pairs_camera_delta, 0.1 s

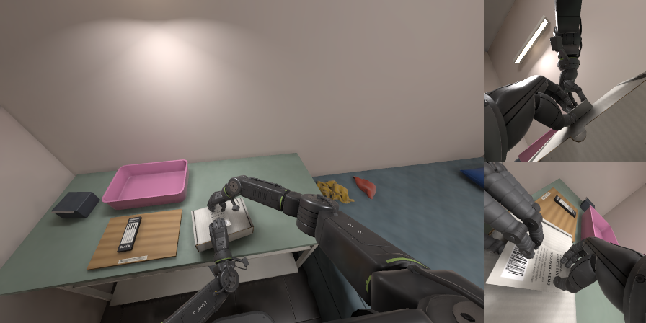R -112 222 742, -2 73 68, -100 -5 2, 26, tips 13 20 104, 18 59 105, 4 58 105, -11 59 102, -23 61 92. L -87 260 675, -21 -21 96, 11 97 23, 18, tips 13 -22 104, 18 -53 105, 4 -53 105, -10 -50 101, -24 -53 92. Base. Head -9 43. Camera 755, 0 -73 -68

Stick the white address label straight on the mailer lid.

R: position x=+0 y=+1 z=+1 rotation rx=+0.0 ry=-0.1 rz=+0.1 grip=-8 thumb thumb_x=+0 thumb_y=+9 thumb_z=-2 index index_x=-1 index_y=-4 index_z=-1 middle middle_x=+0 middle_y=-2 middle_z=-1 ring ring_x=+0 ring_y=+0 ring_z=+0 | L: position x=+0 y=+0 z=-1 grip=+4 thumb thumb_x=-1 thumb_y=+3 thumb_z=+0 index index_x=+0 index_y=-1 index_z=+1 middle middle_x=+0 middle_y=-1 middle_z=+0 ring ring_x=-1 ring_y=-4 ring_z=+1 little little_x=+0 little_y=-4 little_z=+0 | base forward=+0 left=+0 turn_left=+0.0
